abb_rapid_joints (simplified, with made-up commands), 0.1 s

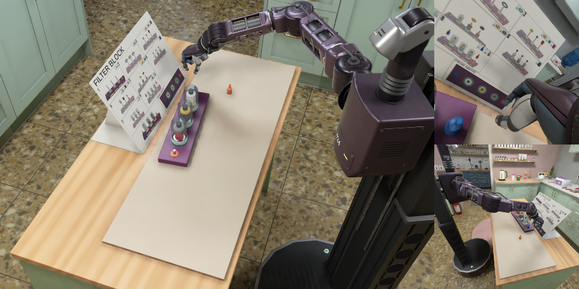R joints 81 84 -100 78 -116 43 -133, 445 -584 100, 0 0 -100, 80 -61 0, 11, tips 13 22 105, 13 56 105, 6 37 62, -8 34 55, -18 34 49. Torso joints 685. Base. Camera 562 750 1168, -11 -67 -74, -99 13 4
MoveAbsJ [81.3,83.7,-100.1,78.3,-115.6,42.9,-132.6], v10, fine, tool0;
g_MoveTo 11.4;
Set_thumb [12.6,22.3,104.5];
Set_index [12.6,56.0,105.4];
Set_middle [5.6,36.5,61.5];
Set_ring [-8.3,34.1,54.8];
Set_little [-18.4,33.9,48.5];
Set_torso [685.4];
Set_base [0.0,0.0,0.0];

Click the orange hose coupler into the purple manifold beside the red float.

MoveAbsJ [79.6,87.1,-100.3,77.4,-110.2,37.9,-141.5], v200, fine, tool0;
g_MoveTo 11.1;
Set_thumb [12.9,22.2,104.7];
Set_index [12.4,56.2,105.4];
Set_middle [5.5,36.7,61.7];
Set_ring [-8.5,34.2,55.6];
Set_little [-18.3,34.1,49.0];
Set_base [-0.1,0.0,0.0];
